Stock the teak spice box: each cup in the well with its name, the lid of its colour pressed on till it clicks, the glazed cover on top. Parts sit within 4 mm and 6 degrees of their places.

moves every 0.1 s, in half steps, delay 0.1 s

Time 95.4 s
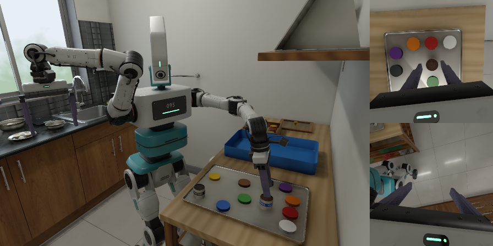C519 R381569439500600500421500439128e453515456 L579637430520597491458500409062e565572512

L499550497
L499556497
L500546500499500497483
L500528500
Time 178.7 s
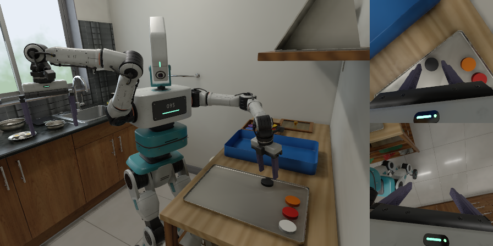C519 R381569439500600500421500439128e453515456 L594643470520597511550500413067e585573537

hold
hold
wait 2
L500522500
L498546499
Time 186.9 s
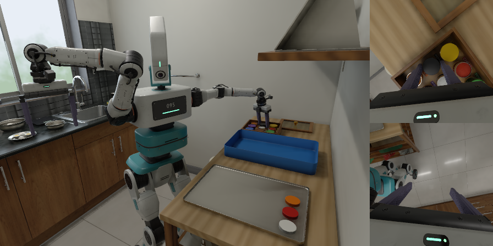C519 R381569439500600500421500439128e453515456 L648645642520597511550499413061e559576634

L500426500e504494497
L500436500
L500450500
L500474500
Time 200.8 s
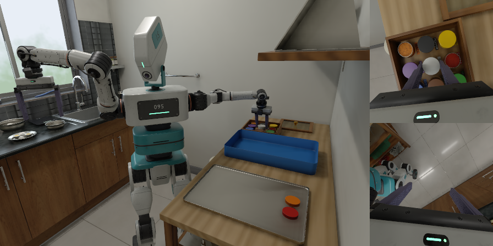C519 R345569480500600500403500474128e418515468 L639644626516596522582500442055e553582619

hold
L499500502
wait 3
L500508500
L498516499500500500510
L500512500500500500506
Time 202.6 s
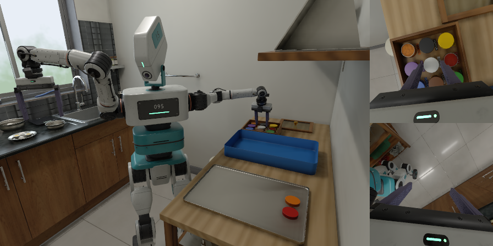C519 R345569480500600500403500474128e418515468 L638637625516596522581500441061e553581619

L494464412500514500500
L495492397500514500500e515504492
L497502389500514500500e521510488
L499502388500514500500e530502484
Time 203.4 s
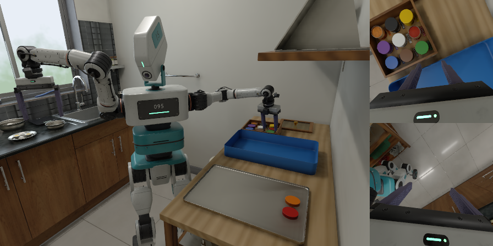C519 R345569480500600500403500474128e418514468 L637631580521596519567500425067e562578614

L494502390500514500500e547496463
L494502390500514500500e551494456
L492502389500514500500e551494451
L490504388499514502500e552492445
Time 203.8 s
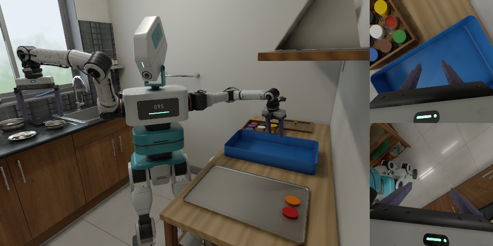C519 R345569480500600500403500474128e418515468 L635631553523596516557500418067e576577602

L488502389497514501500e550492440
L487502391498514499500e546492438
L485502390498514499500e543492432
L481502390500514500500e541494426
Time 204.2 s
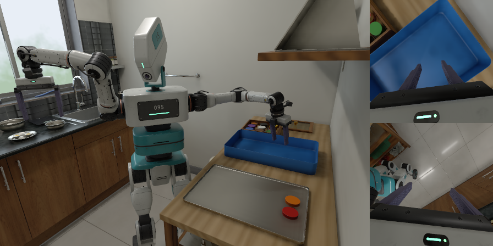C519 R345569480500600500403500474128e418515468 L633632531524596514550500413067e585576592

L478502391500516500500
L477502393498516499500
L474502394497514501500
L471502392497514501500
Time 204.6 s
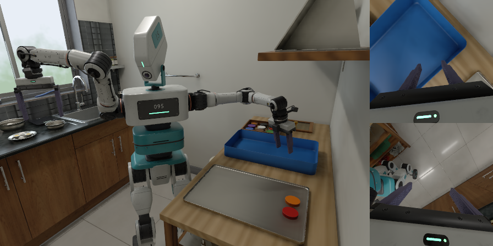C519 R345569480500600500403500474128e418515468 L627632504526596511538500408067e595572570

L468506393500514500500
L467508395500514500500
L465510396498514499500
L465512396498514499500
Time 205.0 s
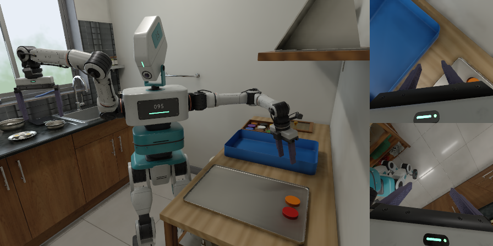C519 R345569480500600500403500474128e418515468 L620634480527596508528500404067e597571550

L465512396498514499500
L462514396500514500500
L459514397500514500500e480496410
L459514397498514499500e475496412
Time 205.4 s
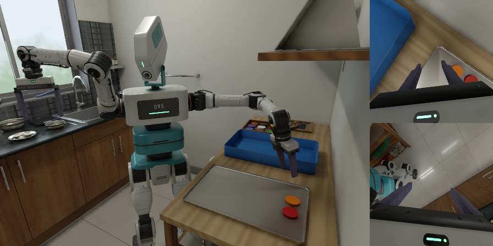C519 R345569480500600500403500474128e418515468 L612637460527596506519501402067e596571534

L461512398498514499500e467498413
L461514398498516499500
L462514396498516499500
L463514399498514499500
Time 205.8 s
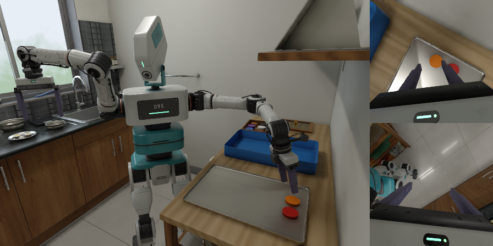C519 R345569480500600500403500474128e418514468 L604640437528596503508500400067e588570513

L468512411498512499500
L477510429498510499500
L489504459
hold
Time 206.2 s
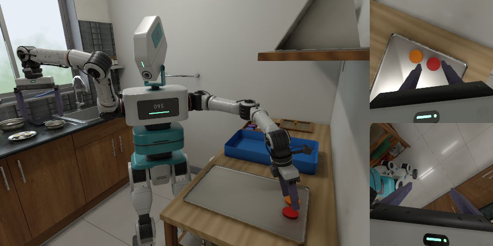C519 R345569480500600500403500474128e418514468 L597642419528596500500500400067e574573494

hold
L502500501
hold
hold
hold
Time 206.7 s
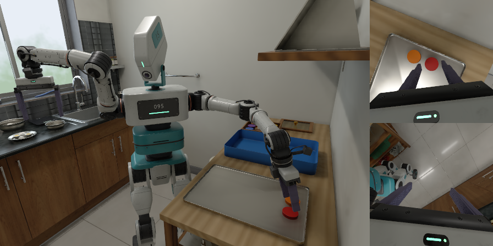C519 R345569480500600500403500474128e418514468 L597642419528596500500500400067e574573494

L503502499
hold
hold
hold
L500522500
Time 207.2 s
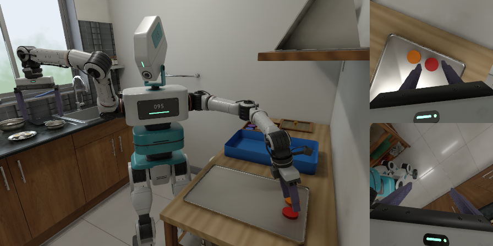C519 R345569480500600500403500474128e418514468 L598643419528596500500500400067e574573494

L500546500
L500552500
L500544500500500500479
L500526500
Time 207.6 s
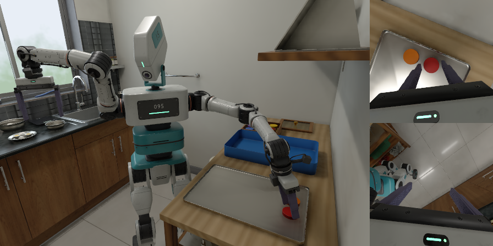C519 R345569480500600500403500474128e418514468 L598651419528596500500500400067e573576493

L500510500
hold
hold
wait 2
L503470504
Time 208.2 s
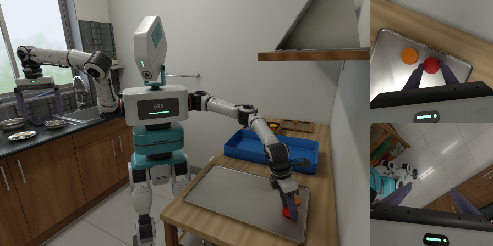C519 R345569480500600500403500474128e418514468 L597654419528596500500500400055e573578493

L505440513
L511438541499498502500
L521454575502496501500
L527470594502494501500
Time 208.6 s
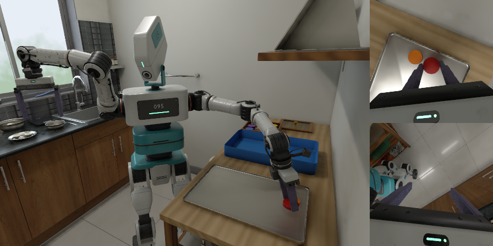C519 R345569480500600500403500474128e418514468 L599644423528596499501499400055e578573498

L529482599502494501500
L528486601502494501500
L528486601501494503500
L530486602501494503500
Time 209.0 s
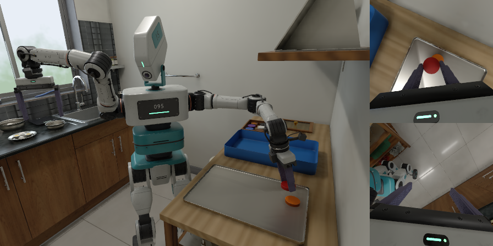C519 R345569480500600500403500474128e418514468 L606639447528596501505499400055e593571524

L530486602502494501500
L530486602
L530486602502494501500
L530486602500494500500
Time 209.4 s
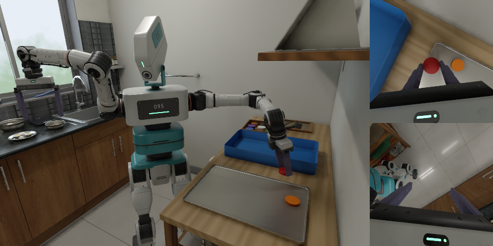C519 R345569480500600500403500474128e418514468 L611636467528596502508499400055e597571541

L528488601500494500500
L528490601502494501500
L530492602503494499500
L530494602503494499500
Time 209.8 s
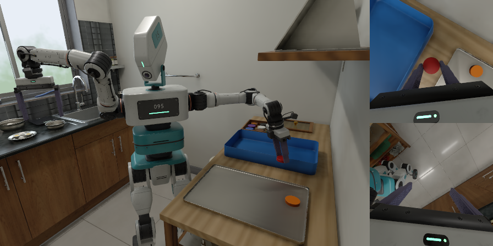C519 R345569480500600500403500474128e418514468 L618633489527596502513499401055e596572563

L528496601502496501500e471516586
L528500601502496501500e466518583
L530500602500494500500e460514581
L530500602500494500500e458514571
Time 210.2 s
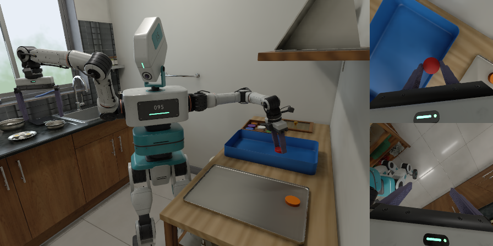C519 R345569480500600500403500474128e418515468 L625632515528596504517499401055e588575587

L528500601502494501500
L531500600503494499500
L531500600501494498500
L530500602e453512550
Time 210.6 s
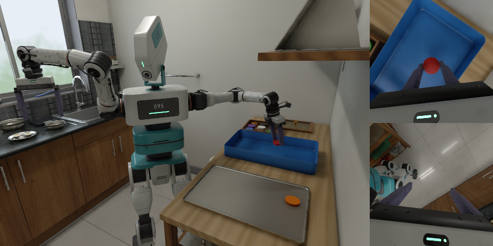C519 R345569480500600500403500474128e418514468 L631632535527596505520500402055e580577598

L530498602500496500500e453514546
L528498601500494500500e460504536
L528500601503494499500e462498532
L530500602503494499500e463500529
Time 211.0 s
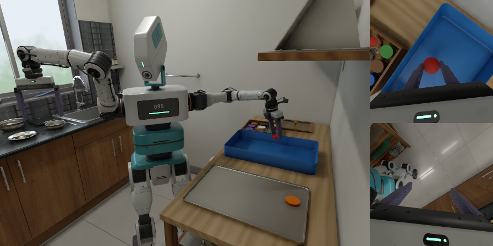C519 R345569480500600500403500474128e418515468 L637632557527596506524499403055e569579609

L530500602500494500500e469502523
L530500602500494500500e473504518
L528498601501494498500e480504513
L528498601
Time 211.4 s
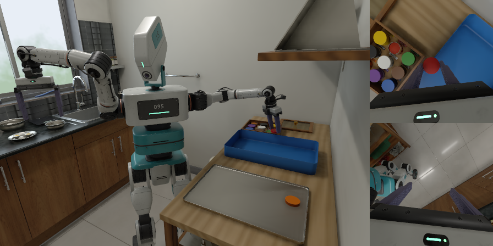C519 R345569480500600500403500474128e418515468 L645632583526596507528499404055e561579614

L530500602503496499500
L530500602503494499500e499496502
L530500597501494498500e504500497
L525498586501496498500e509496495
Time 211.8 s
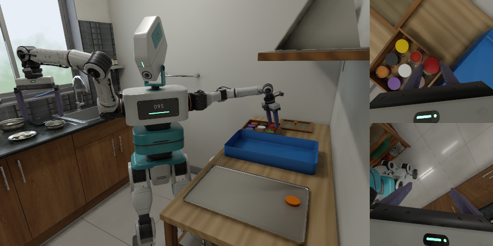C519 R345569480500600500403500474128e418515468 L650632603526596508531500405055e561578615

L520498568501496498500e512492495
L511500537e511496496
L504500511
hold
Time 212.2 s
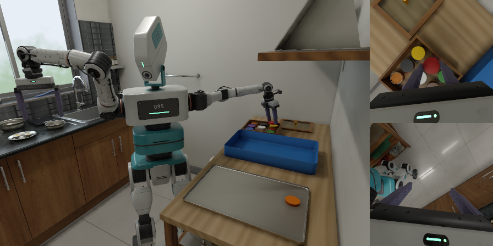C519 R345569480500600500403500474128e418515468 L654632618526596508534499406055e562578614

hold
L499528497
L499556497
L500556500
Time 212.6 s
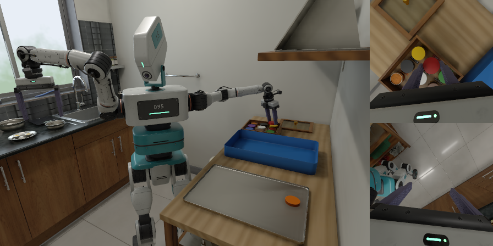C519 R345569480500600500403500474128e418515468 L654636617527596509534499406055e562580614

L500544500
L500536500e502520496
L500530500e502520496
L500530500
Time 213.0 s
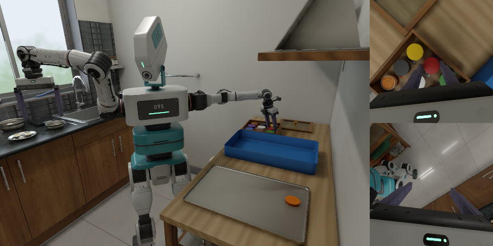C519 R344570479500600500403500474128e418514468 L655644617528596509534500406056e561583614

L502532501
hold
hold
L500510500
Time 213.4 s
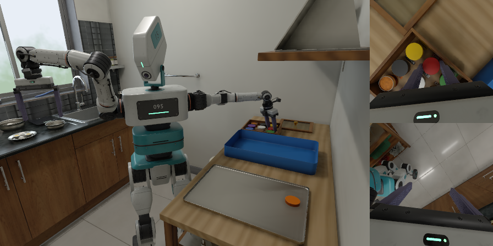C519 R344570479500600500403500474128e418515468 L654646617528596510534500406056e561584614

L500502500
L498492499
L499484497499500502500
L501484498
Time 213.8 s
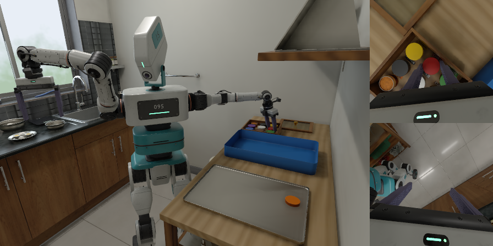C519 R345569480500600500403500474128e418515468 L654645618527596509534499406055e561583614

L500492500
hold
hold
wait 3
L497498501
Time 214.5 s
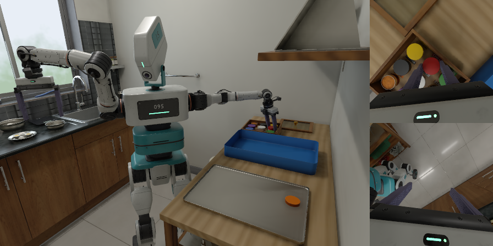C519 R345569480500600500403500474128e418515468 L654643617526596509534499406055e561582614

hold
hold
hold
L500510500
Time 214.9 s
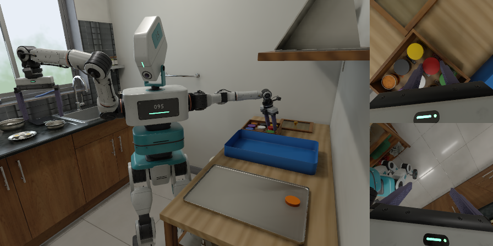C519 R345569480500600500403500474128e418515468 L654643618527596509534499406055e561582614

L500516500500500500510
L500512500500500500506
L500504500
hold
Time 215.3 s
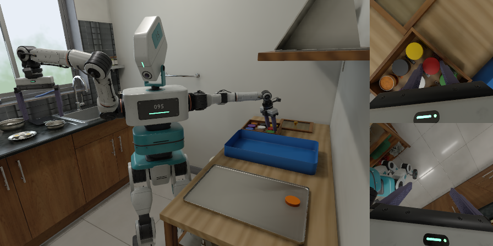C519 R345569480500600500403500474128e418515468 L654646618527596509534499406057e561583614

hold
hold
L500466500
L498434495e504478502
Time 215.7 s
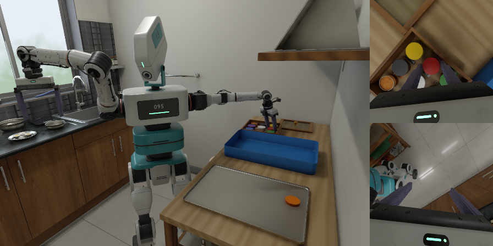C519 R345569480500600500403500474128e418515468 L654645618526596509534499406061e561583614

L492428467499500502500
L485440439499500502506
L480466414499500502500
L474492400498500504500e504502497
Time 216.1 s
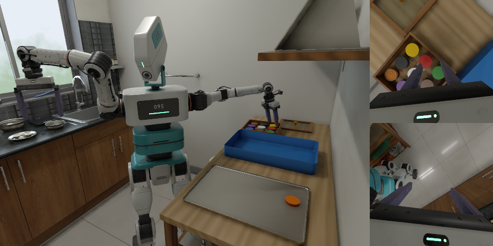C519 R345569480500600500403500474128e418515468 L652630608526596509534499406061e561578615

L472504395e510506494
L473504393498500504500e517506488
L471504392e524504483
L474504391498500504500e528498480
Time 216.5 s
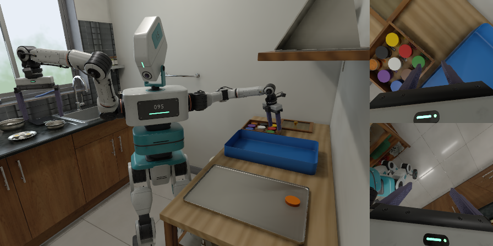C519 R345569480500600500403500474128e418515468 L646631585524597509534500406067e563578614

L473504393498500504500e536500473
L472502395498500504500e537502469
L473502393498500504500e539498466
L473504393498502504500e545492458
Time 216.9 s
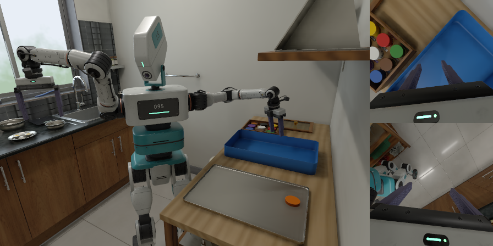C519 R345569480500600500403500474128e418515468 L639631561522597508535500406067e570578608

L473504393498502504500e545494453
L473502393498500504500e545496449
L473502393496500503500e547490441
L473504393496500503500e544490437
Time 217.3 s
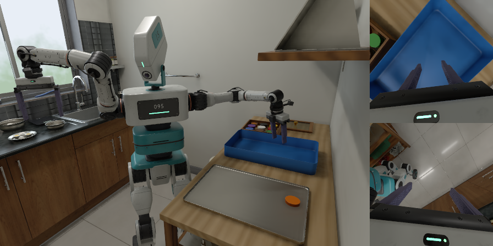C519 R345569480500600500403500474128e418515468 L633632534520598507534500406067e583576594

L473502393498500504500e543490432
L473502393498500504500e539488426
L473504393e534490421
L473502393497500501500
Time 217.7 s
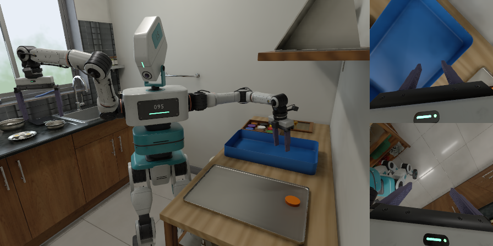C519 R345569480500600500403500474128e418515468 L627633513518598507534500406067e590574582

L472504395498500504500
L472506395
L474510394496502503500
L474514394
